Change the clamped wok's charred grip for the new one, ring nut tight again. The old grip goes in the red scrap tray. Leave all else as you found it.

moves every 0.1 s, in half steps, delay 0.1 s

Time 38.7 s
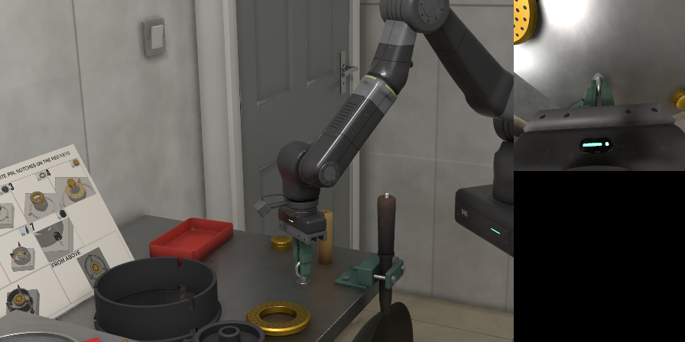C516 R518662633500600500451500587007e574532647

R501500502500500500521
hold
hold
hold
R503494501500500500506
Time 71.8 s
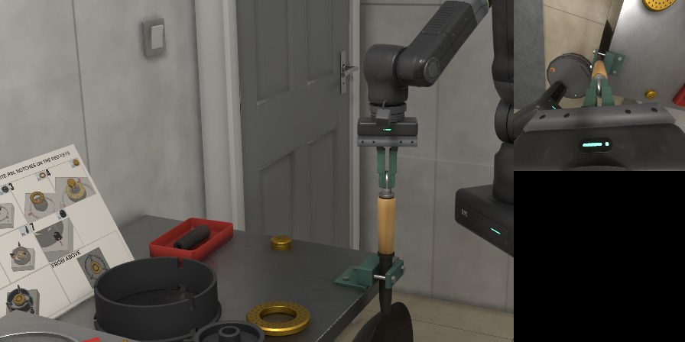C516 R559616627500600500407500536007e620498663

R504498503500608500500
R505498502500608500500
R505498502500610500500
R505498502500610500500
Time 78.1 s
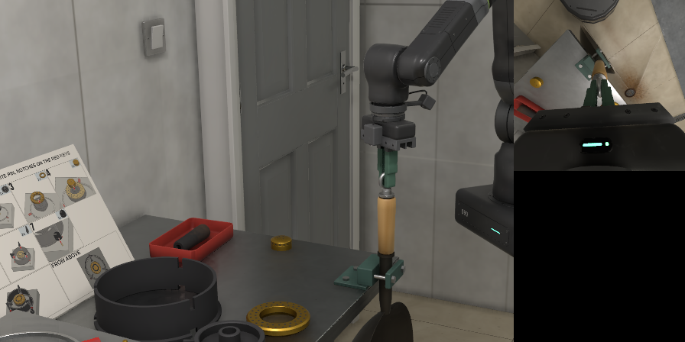C516 R559615627500600500547500412007e621498664

R502498499500588500500
R502498499500606500500
R503498501500610500500
R503498501500612500500
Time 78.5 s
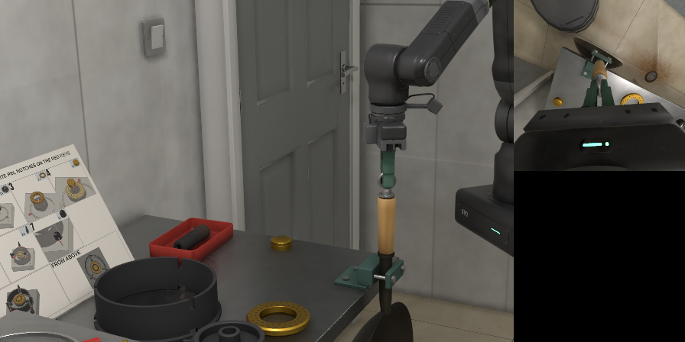C516 R559615627500600500485500401007e621498663

R503498501500610500500
R503498501500608500500
R503498501500610500500
R503498501500610500500
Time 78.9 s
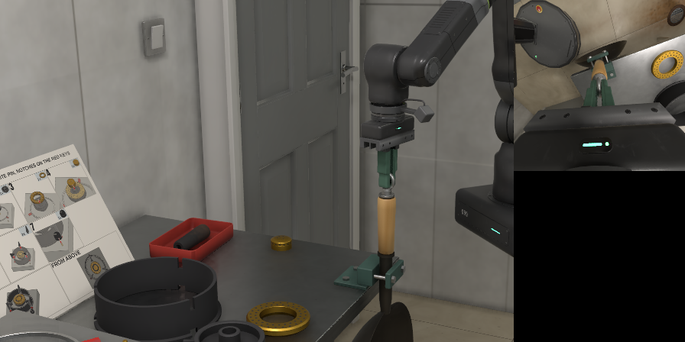C516 R559616627500600500422500437007e621498663

R503498501500610500500
R503498501500610500500
R503498501500608500500
R503498501500608500500
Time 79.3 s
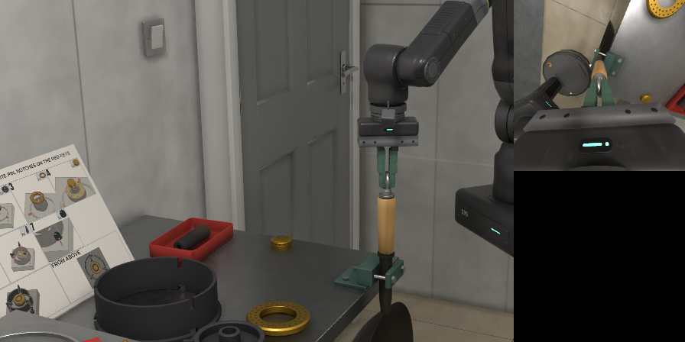C516 R559616627500600500401500516007e620498663

R504498503500610500500
R505498502500610500500
R505498502500610500500
R504498500500610500500
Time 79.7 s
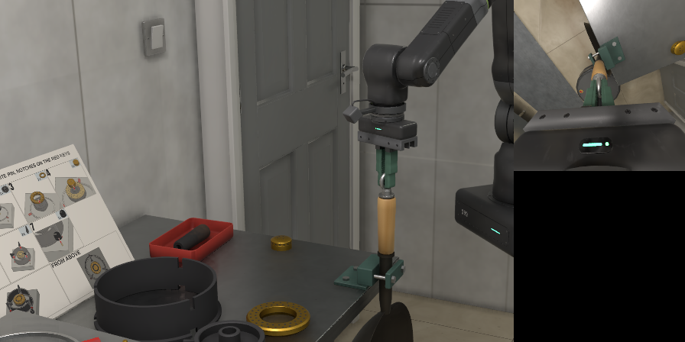C516 R559616627500600500445500584007e620498663

R504498500500608500500
R504498500500608500500
R504498500500610500500
R504496500500610500500
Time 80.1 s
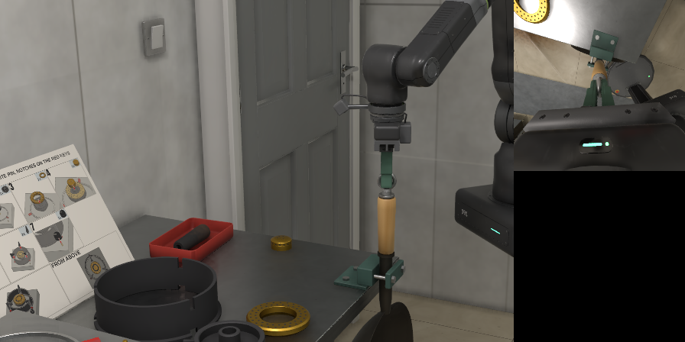C516 R559616627500600500525500597007e620498663

R504496500501610502500
R504496500501610502500
R504496500500608500500
R504496498500608500500
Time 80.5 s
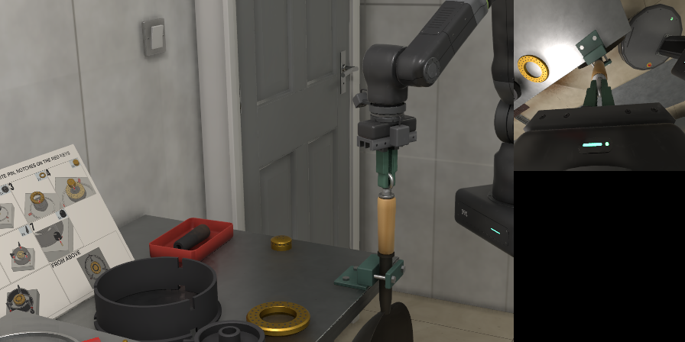C516 R559616627500600500589500546007e620498663

R504496498500610500500
R504496498500610500500
R504496498500602500540
R504496498500562500540
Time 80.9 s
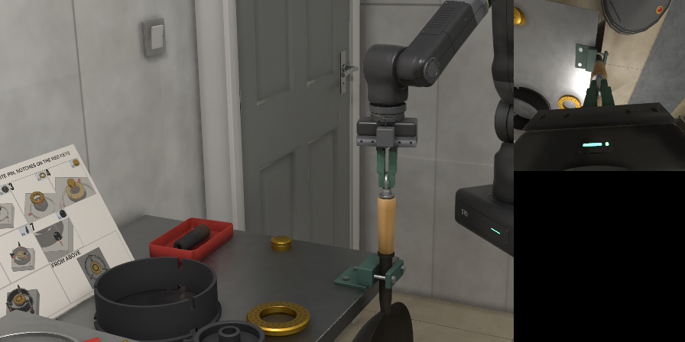C516 R559616627500600500594500465007e620498663

R504496498500522500540
R503498501500504500532
hold
hold
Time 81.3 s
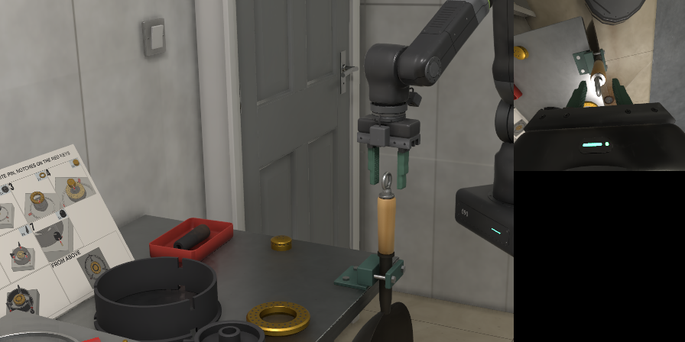C516 R559615627500600500580500440047e621498663

hold
hold
hold
hold
R501498502500452500500
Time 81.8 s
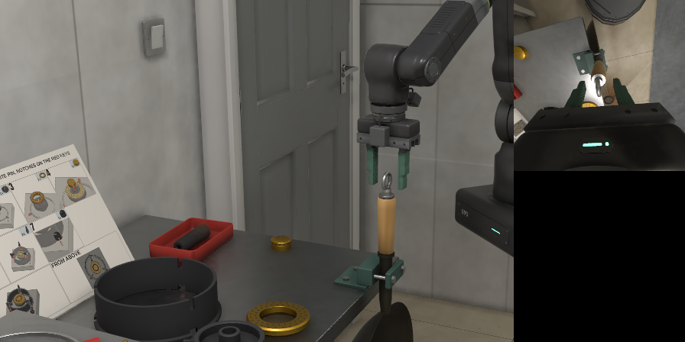C516 R559616627500600500580500440051e621498663

R501498502500406500500
R501498502500392500500
R501500502500392500500
R500500500500392500500
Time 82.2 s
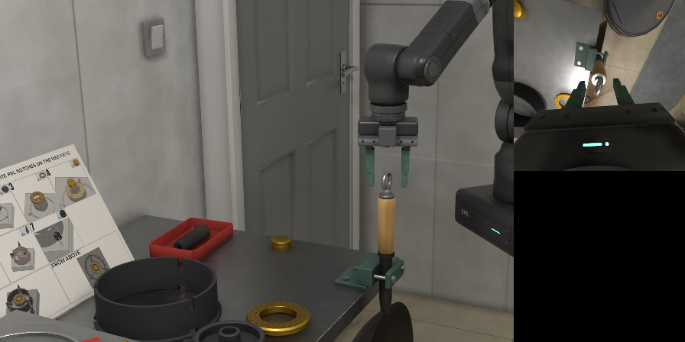C516 R559615627500600500600500492051e621498663

R501498502500390500500
R501498502500390500500
R503498501500392500500
R503500501500392500500
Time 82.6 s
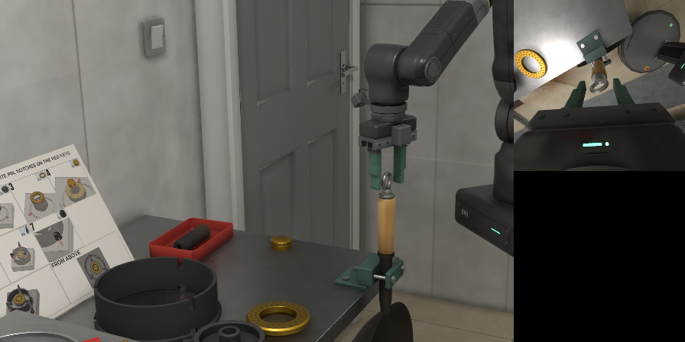C516 R559615627500600500573500568051e621498663

R501500502500390500500
R501498502500390500500
R501498502500392500500
R501498502500392500500
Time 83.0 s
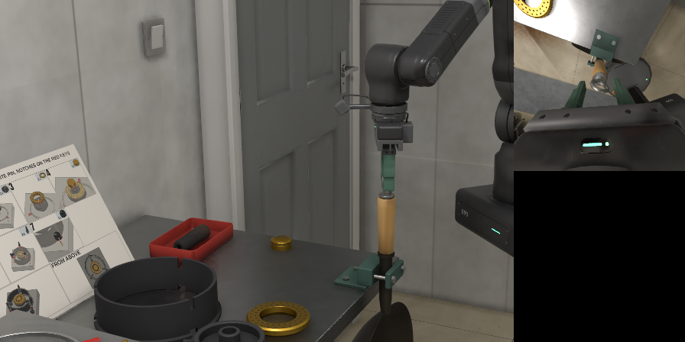C516 R559615627500600500498500600051e621498663

R501500502500390500500
R501500502502390499500
R501500502502392499500
R500498500500392500500
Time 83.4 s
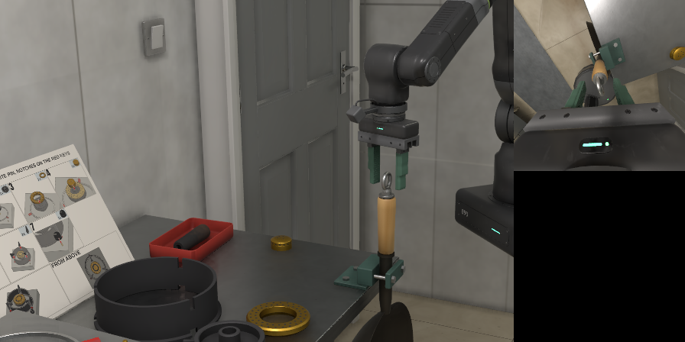C516 R559615627500600500425500566051e621498663

R501498502500390500500
R501498502500390500500
R503500501500392500500
R503500501500392500500
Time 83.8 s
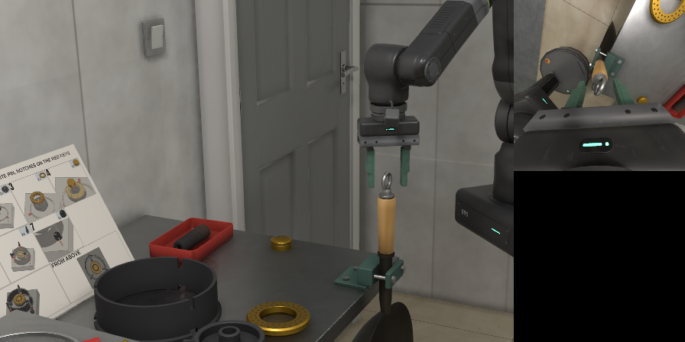C516 R559615627500600500401500488051e621498663

R501498502500390500500
R501498502500390500500
R501498502500392500500
R501500502500392500500
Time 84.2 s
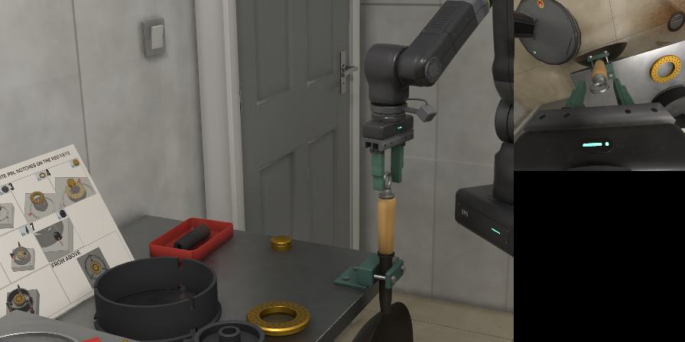C516 R559615627500600500451500413051e621498663

R501500502500390500481
R501498502500390500500
R501498502500400500500
R501498502500438500500
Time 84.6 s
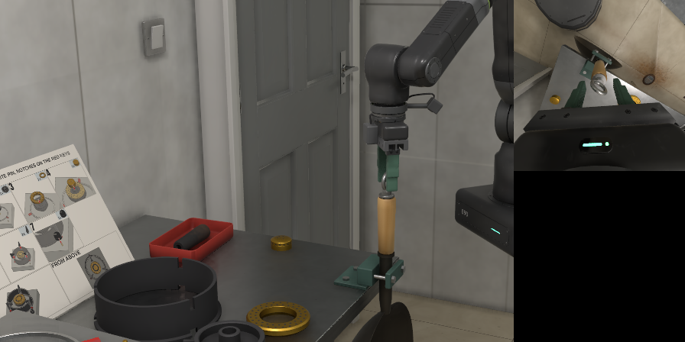C516 R559615627500600500522501402051e621498663

R501500502500478500500
hold
R501500502500500500468
hold
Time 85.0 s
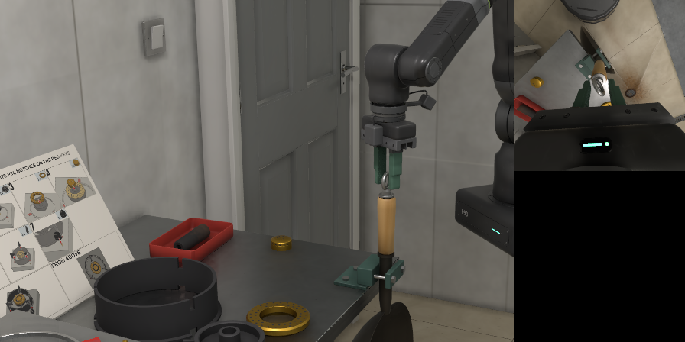C516 R559615627499600501548501412032e621498663

R502498499
hold
R502498499500508500500
R502498499500548500500
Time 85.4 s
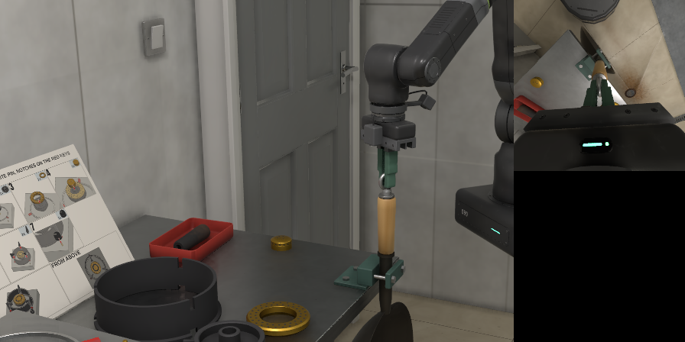C516 R559616627500600500548501412007e621498663

R502498499500588500500
R502498499500606500500
R502498499500610500500
R503498501500610500500
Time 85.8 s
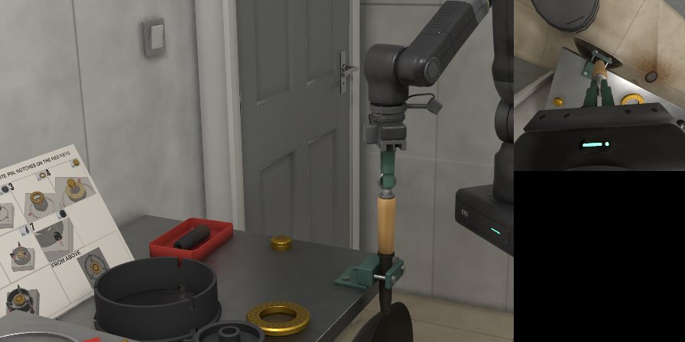C516 R559616627500600500495500400007e621498663

R503498501500610500500
R503498501500610500500
R503498501500610500500
R503498501501610502500
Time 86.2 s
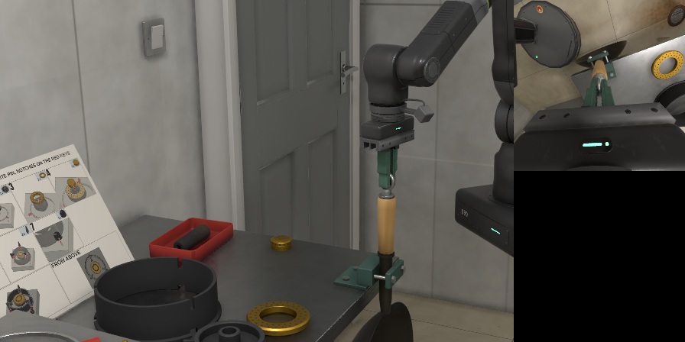C516 R559616627500600500422500437007e620498663

R503498501501610502500
R503498501500610500500
R504498503500610500500
R504498503500608500500
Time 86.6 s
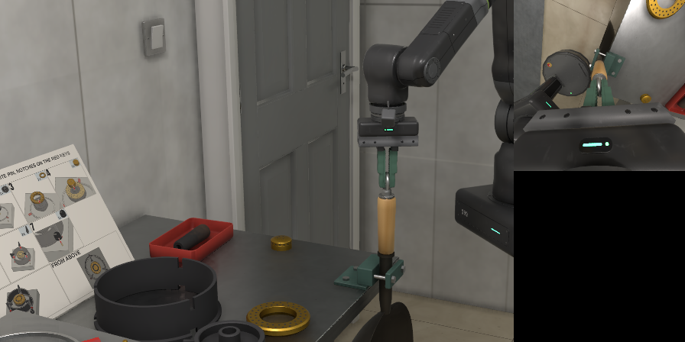C516 R559616627500600500404500526007e620498663

R505498502500608500500
R505498502500610500500
R505496502500610500500
R505496502500610500500
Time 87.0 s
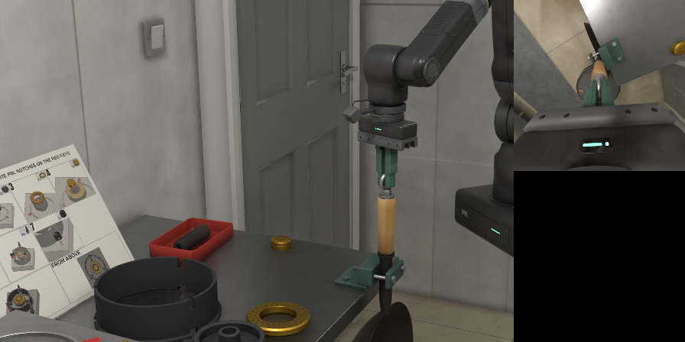C516 R559616627500600500445500584007e620498663

R504496500500610500500
R504496500500608500500
R504496500500608500500
R504496500500610500500
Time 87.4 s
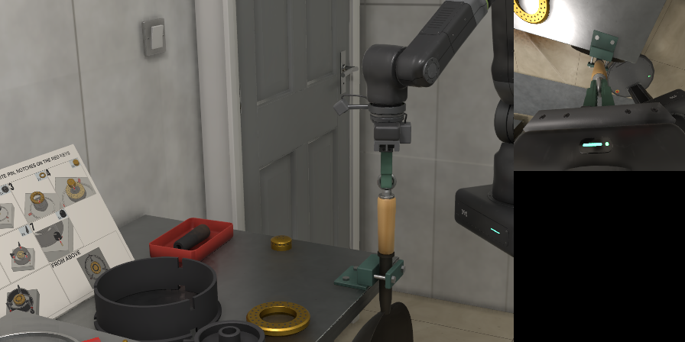C516 R559616627500600500535500594007e620498663

R504496500500610500500
R504496500500610500500
R504496500501610502500
R504496498501608502500
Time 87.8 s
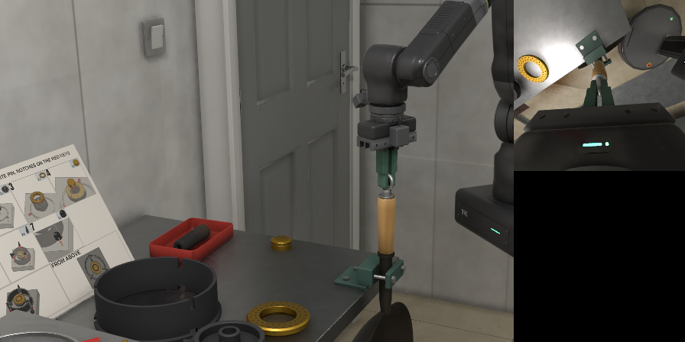C516 R559616627500600500589500546007e620498663

R504496498500608500500
R504496498500610500500
R504496498500602500540
R504496498500562500540
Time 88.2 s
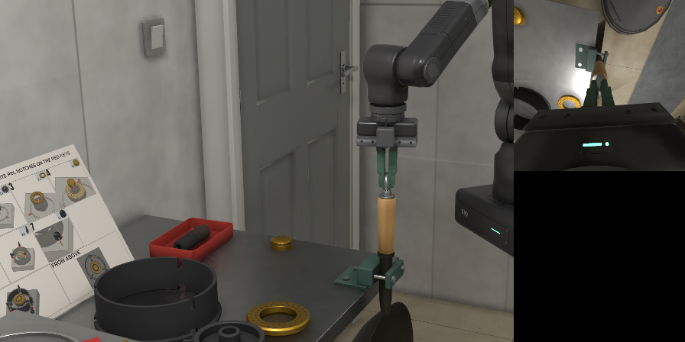C516 R559616627500600500594500465007e620498663

R504496498500522500540
R504496498500504500540
R503498501500500500527
hold
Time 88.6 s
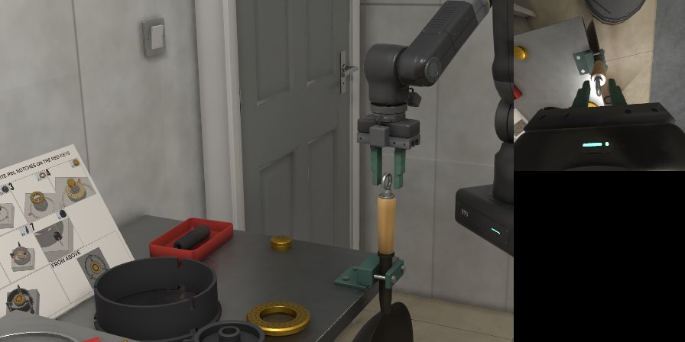C516 R559615627500600500580500440045e621498663

hold
hold
hold
hold
